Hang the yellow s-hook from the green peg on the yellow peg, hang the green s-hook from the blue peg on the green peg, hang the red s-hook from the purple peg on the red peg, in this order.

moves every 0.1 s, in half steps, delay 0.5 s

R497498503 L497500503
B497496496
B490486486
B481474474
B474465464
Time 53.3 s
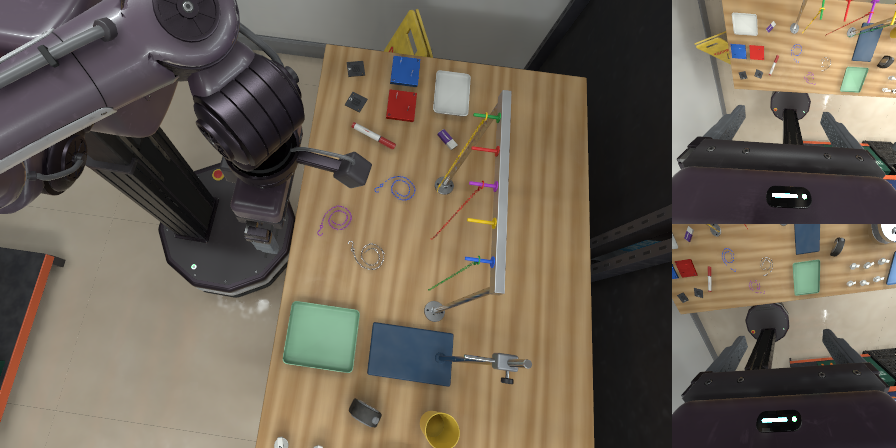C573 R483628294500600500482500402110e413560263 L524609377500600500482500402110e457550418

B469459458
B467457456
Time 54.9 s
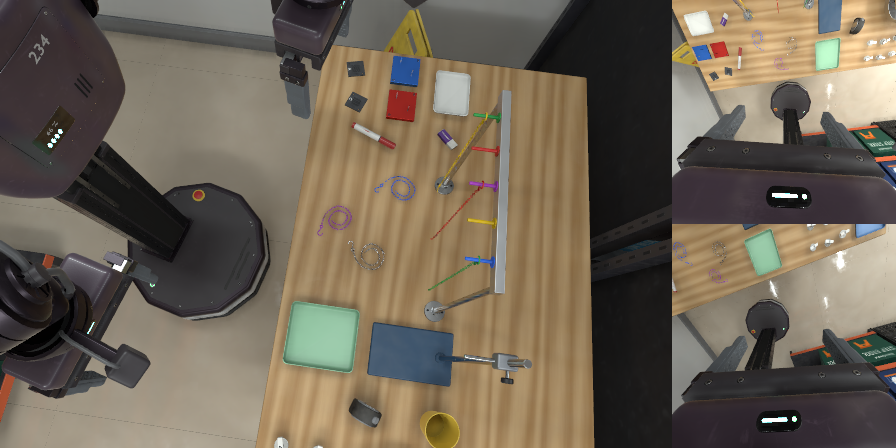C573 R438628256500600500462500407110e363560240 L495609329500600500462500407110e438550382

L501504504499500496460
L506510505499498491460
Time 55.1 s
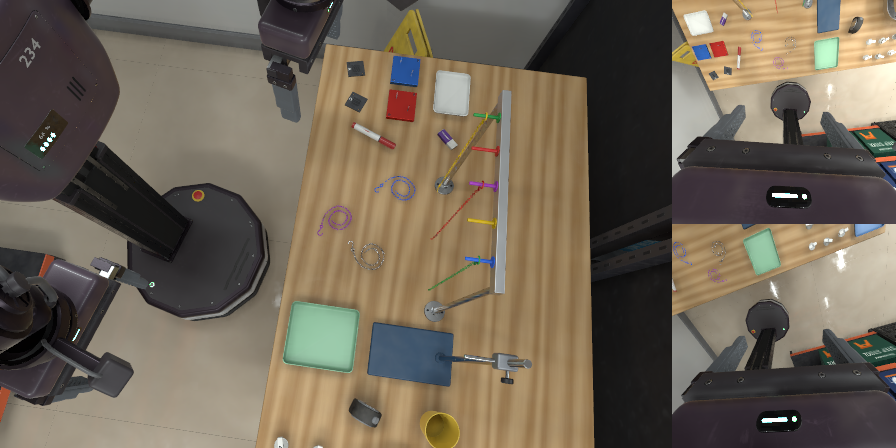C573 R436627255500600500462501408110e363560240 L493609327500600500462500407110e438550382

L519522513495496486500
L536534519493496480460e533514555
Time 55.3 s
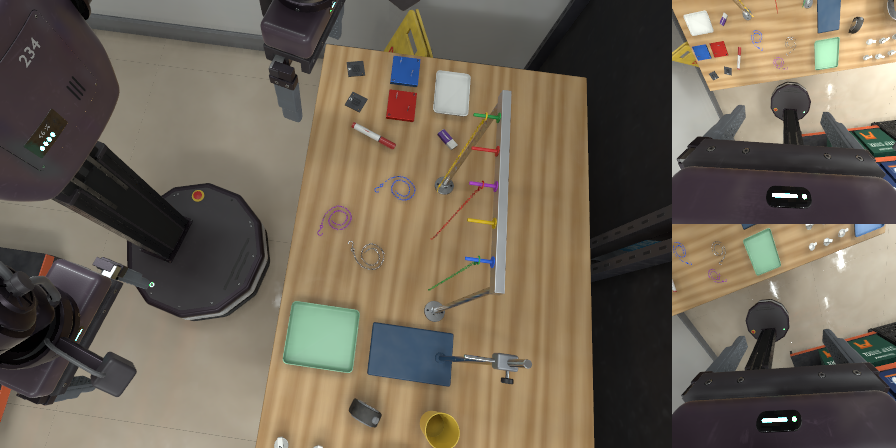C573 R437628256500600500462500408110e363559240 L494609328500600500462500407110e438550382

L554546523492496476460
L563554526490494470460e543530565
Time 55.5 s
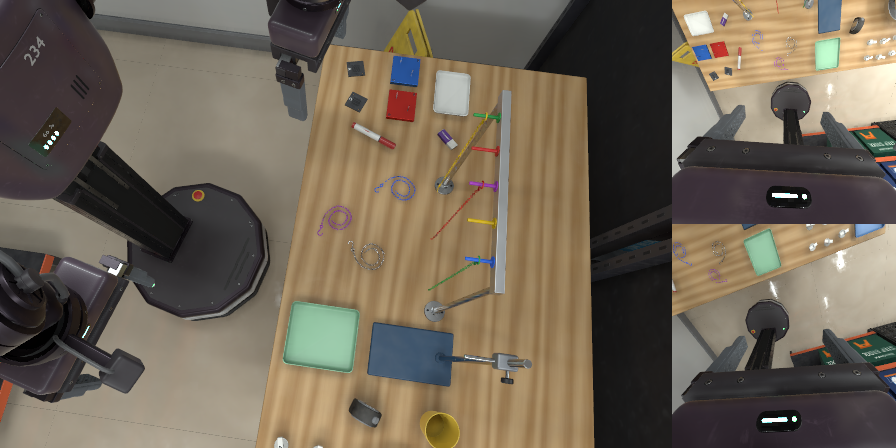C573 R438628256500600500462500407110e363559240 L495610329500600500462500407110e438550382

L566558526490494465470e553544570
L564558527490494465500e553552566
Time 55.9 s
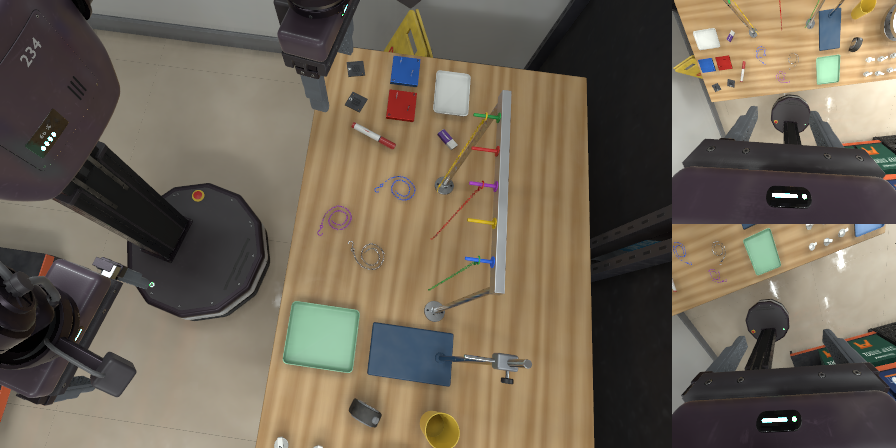C573 R437627256500600500462500408110e363560240 L501616331513599497465502407067e443552392

L564558527490494463500e544564550
L566556529491494464500e545574544
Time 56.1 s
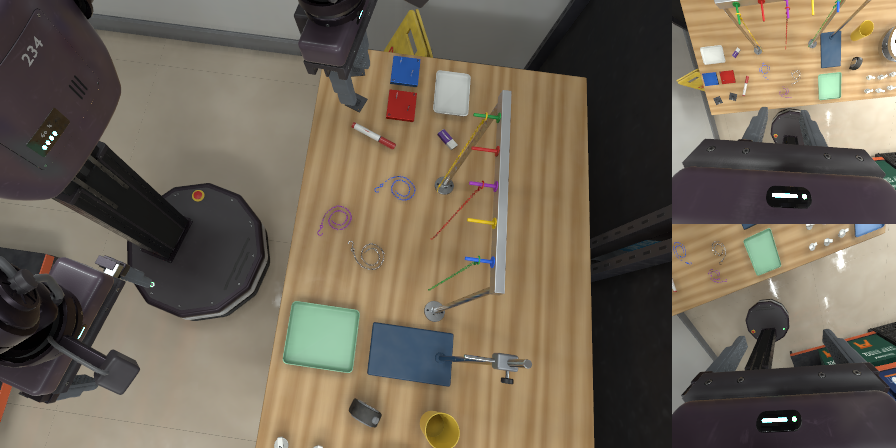C573 R438627256500600500462500407110e363559240 L509622333524597494467502406038e448555399

L567556528491492464500e543584543
L567558528490494465500e538590542
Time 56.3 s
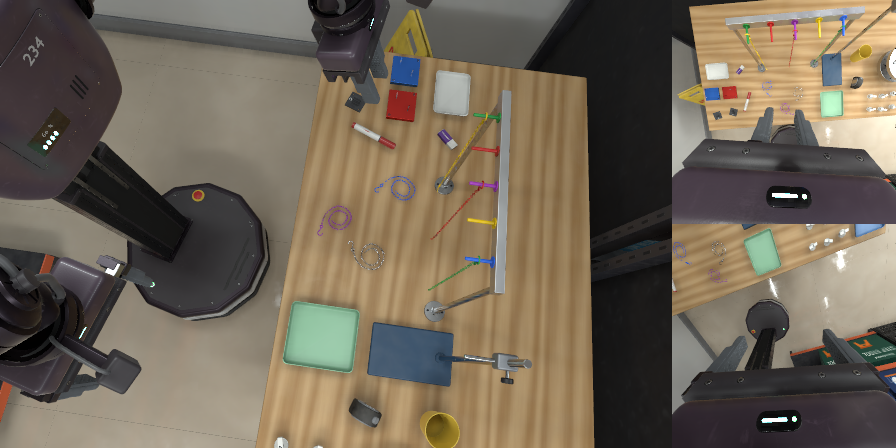C573 R438628256500600500462500408110e363560240 L517629336537593491470503405030e454561407

L563556529490494465500e528584539
L557550528493494466500e521580532
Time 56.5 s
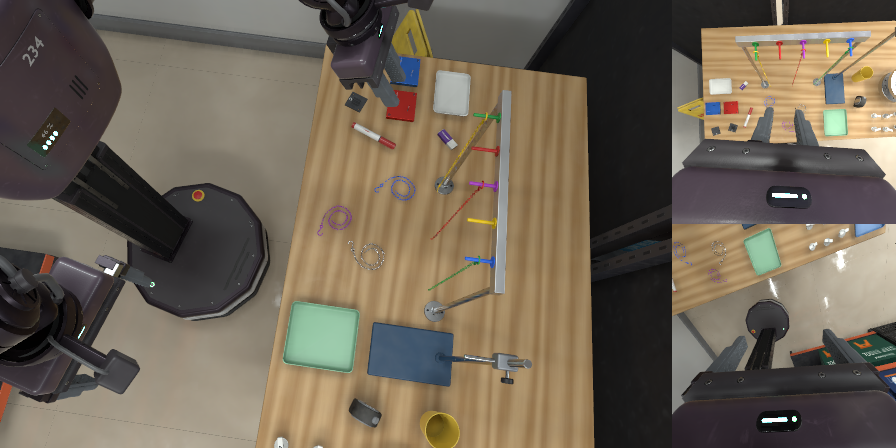C573 R437627256500600500462500408110e363560240 L526637339553584488474503404030e461571416

L549542524493494470500
L539534519495496476500
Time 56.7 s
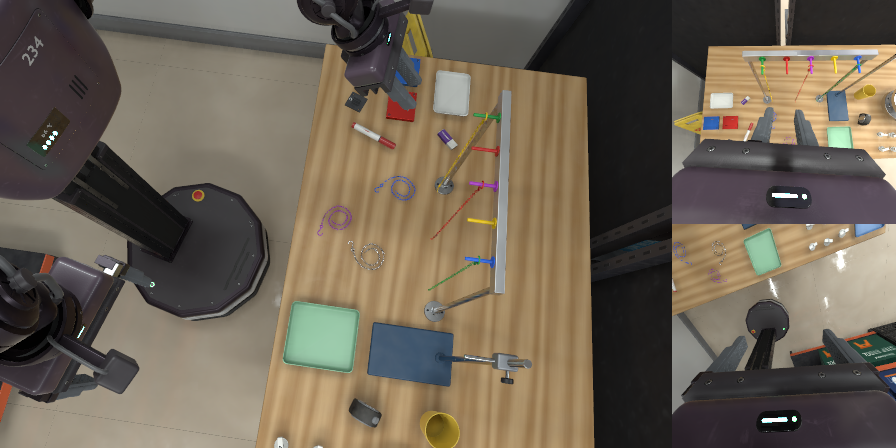C573 R437627256500600500462500407110e363560240 L532642342561578487476503403030e463575418

L525524514495498484500
L516514508497498490500e503524508
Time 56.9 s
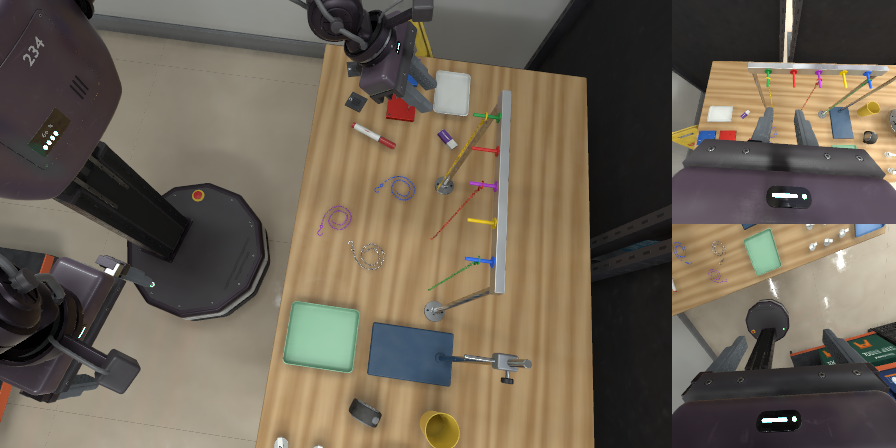C573 R438627256500600500462500408110e363560240 L539648344571569486479501402030e467585423

L505506504
L500502500500500497500
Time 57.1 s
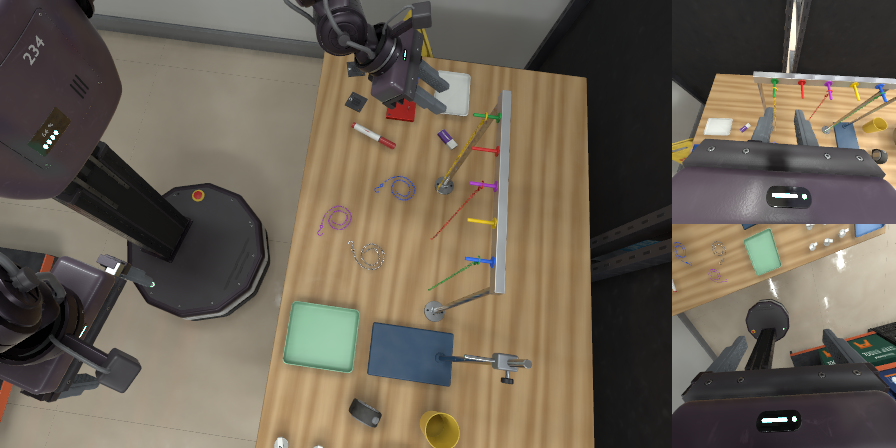C573 R438627256500600500462500407110e363560240 L547655348580558486482500402030e470596428

L497498500
hold
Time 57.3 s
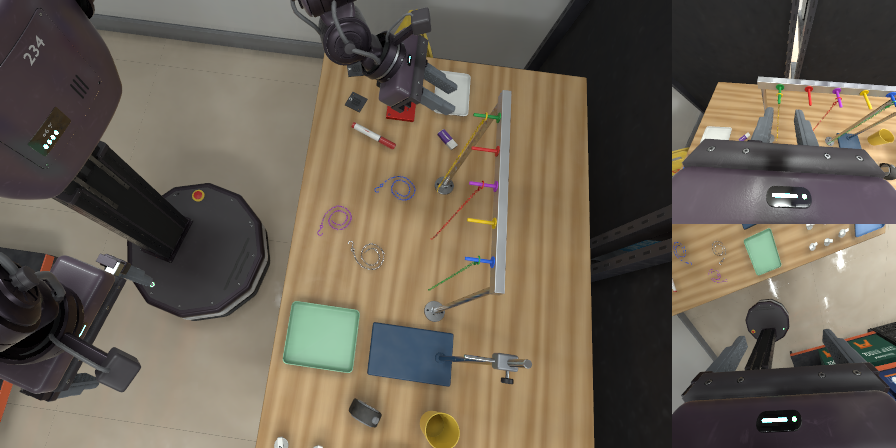C573 R438627256500600500462500407110e363560240 L550657349583553486483500401030e470598429

hold
hold
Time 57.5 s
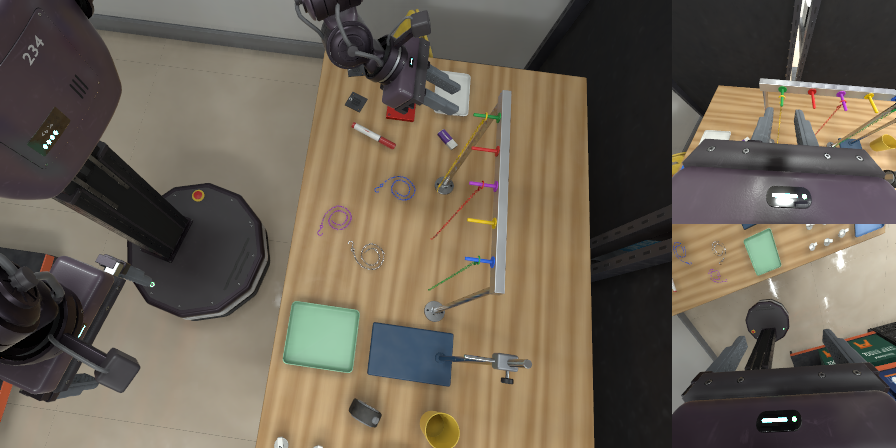C573 R437627256500600500462500408110e363559240 L552658350585551486484500401030e470600430

L496498501
L494496499
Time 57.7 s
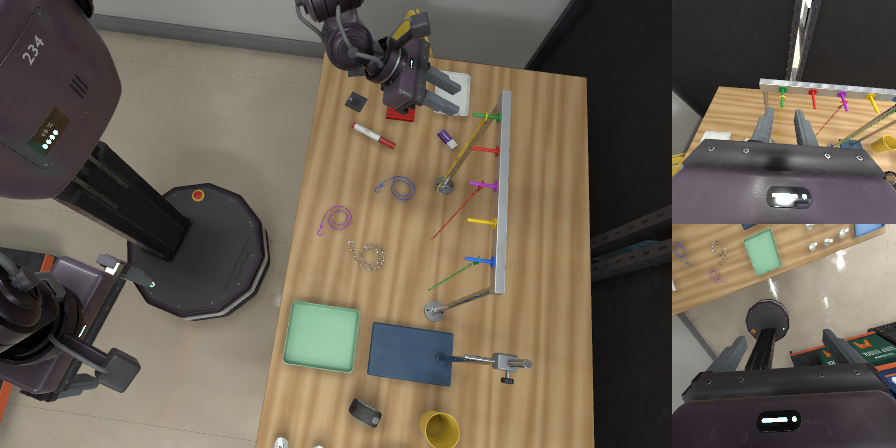C573 R437627256500600500462500408110e363559240 L552659350585550486484500401030e470601430

hold
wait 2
L504502499
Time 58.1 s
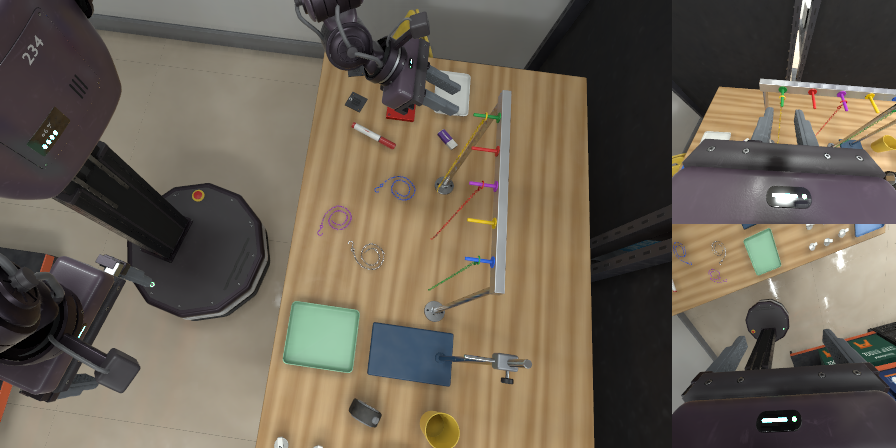C573 R437627256500600500462500407110e363559240 L552659350585550486484500401030e470601430

L513508501
L524516500
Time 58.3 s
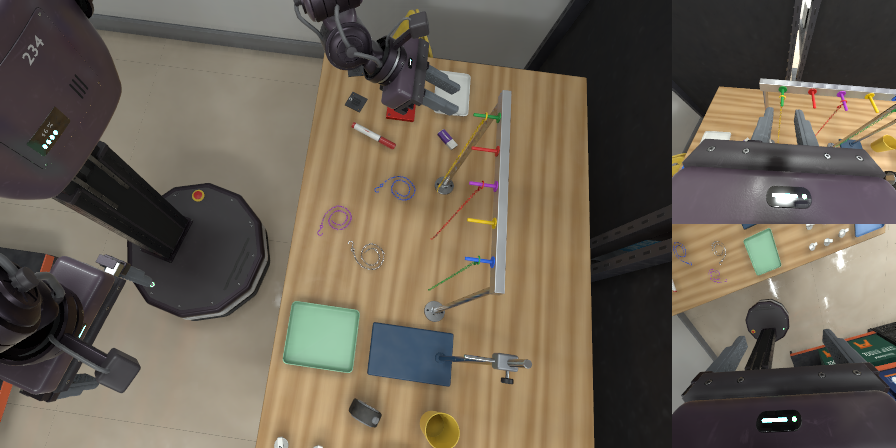C573 R437627256500600500462500408110e363559240 L551658350585550486484500401030e470601430

L536522499
L542526497
L544528495e518504470
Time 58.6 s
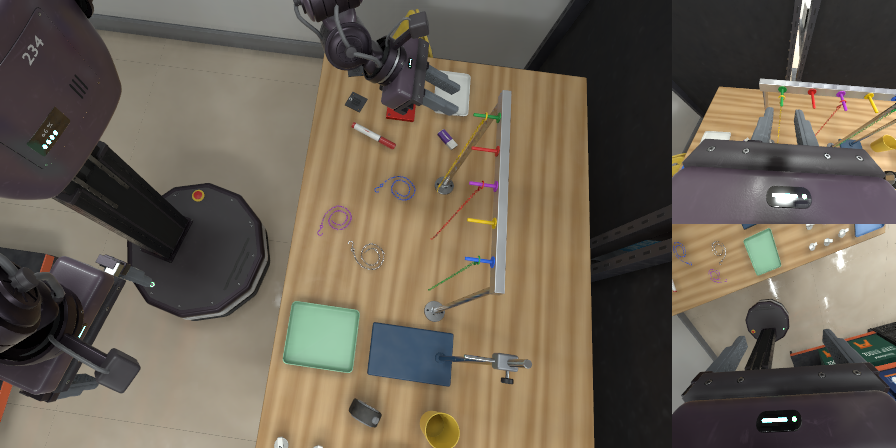C573 R437627256500600500462500408110e363559240 L551658350585550486484500401030e470601430

L542524494
L538520495
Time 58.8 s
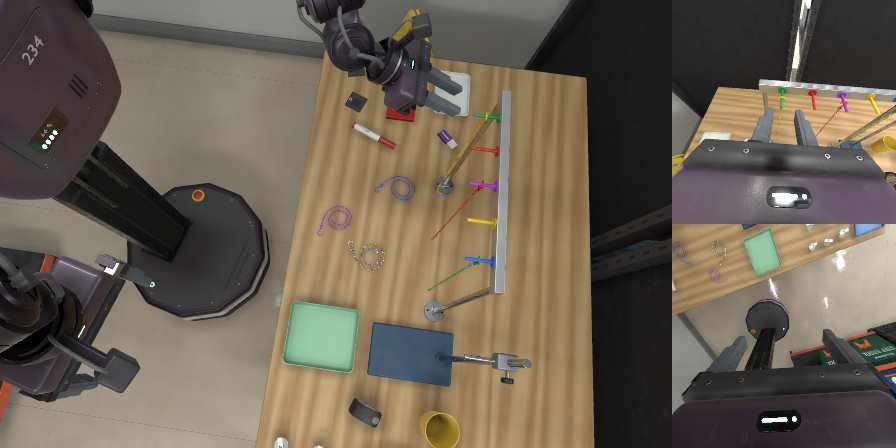C573 R437627256500600500462500408110e363559240 L554660350585550486484500401030e471602429

L526514498
L514508499
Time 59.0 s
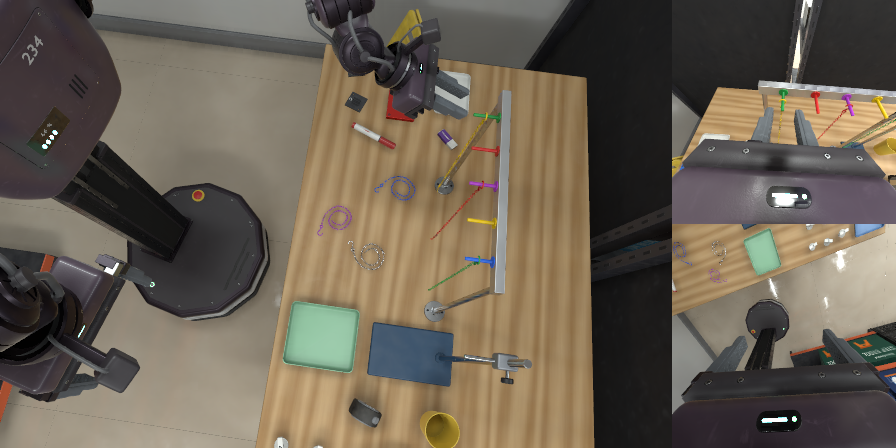C573 R437627256500600500462500408110e363559240 L557662349585550486484500401030e472602428

L504502499
hold
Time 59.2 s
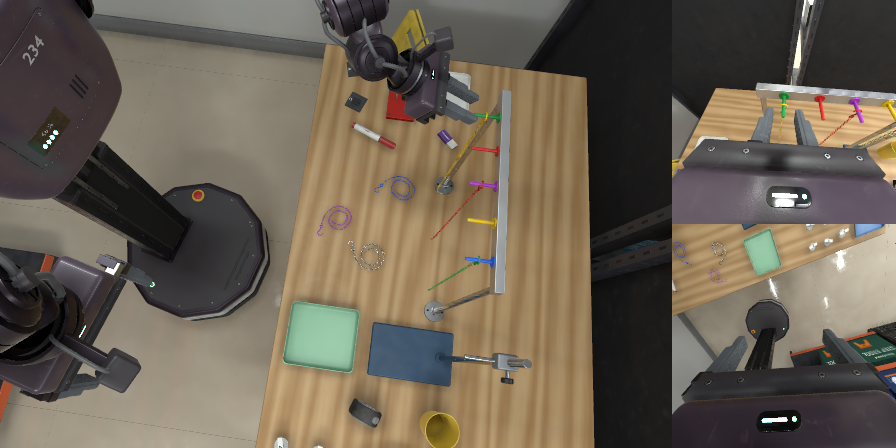C573 R438627256500600500462500407110e363559240 L563665349585550486484500401030e473603425

L497498500
L497498500500500500470
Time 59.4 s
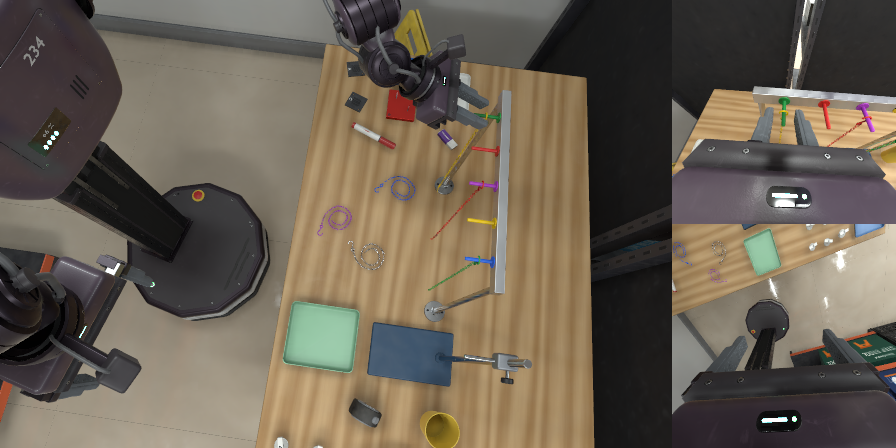C573 R438627256500600500462500407110e363560240 L567668348585550486484500401030e475604422

hold
hold
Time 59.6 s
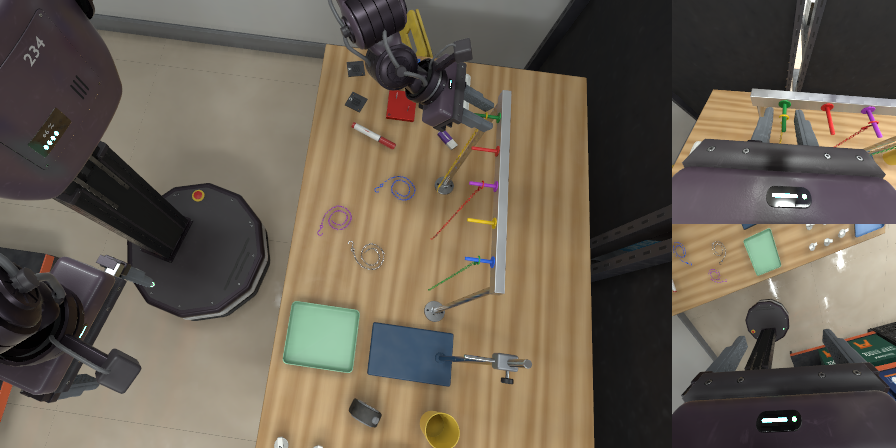C573 R438627256500600500462500407110e363560240 L569669348585550486484500401030e476604421

hold
hold
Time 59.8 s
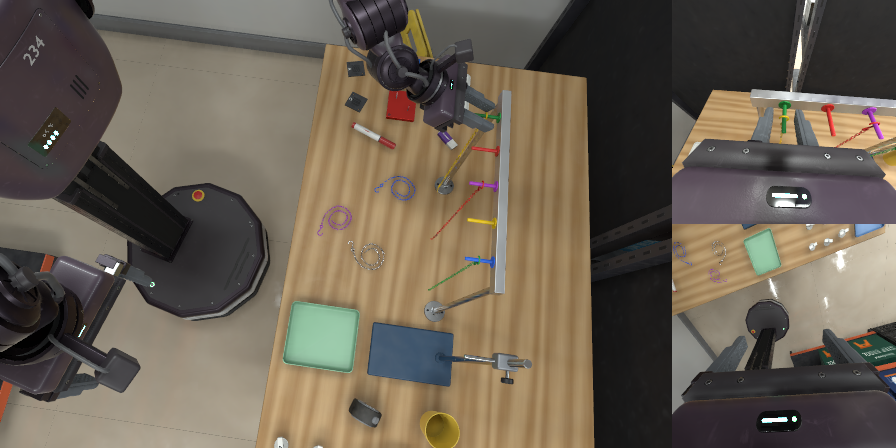C573 R437627256500600500462500408110e362560240 L570669348585550486484500401030e476604421

hold
hold
hold
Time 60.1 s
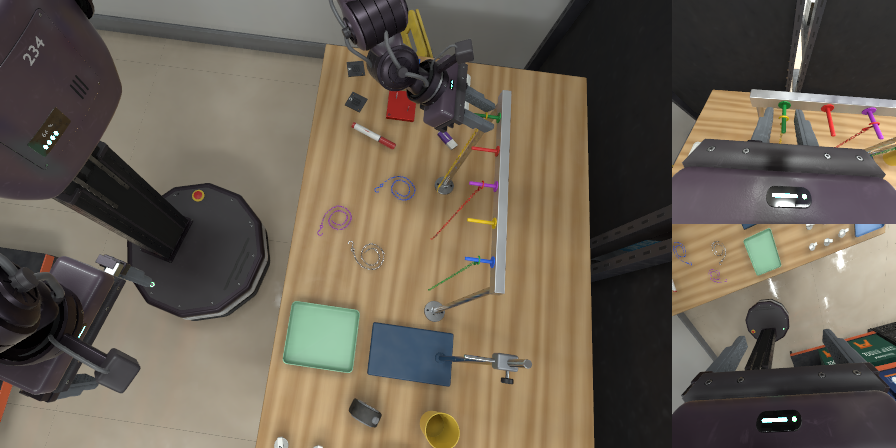C573 R437627256500600500462500408110e363560240 L570669348585550486484500401030e476604421

hold
L491496501
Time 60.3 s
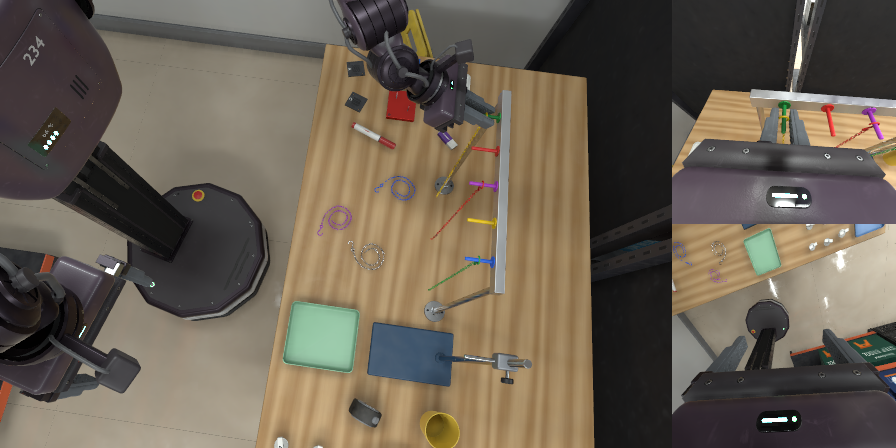C573 R437627256500600500462500408110e363560240 L570669348585550486484500401013e476604421

L485496503
L475496503
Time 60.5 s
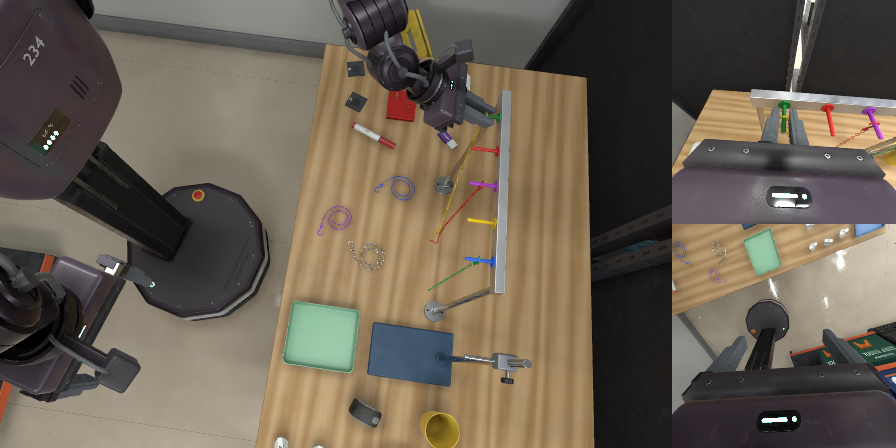C573 R437627256500600500462500408110e363560240 L570669348585550486484500401013e476604421

L466496505e493512517
L460496507e492514520
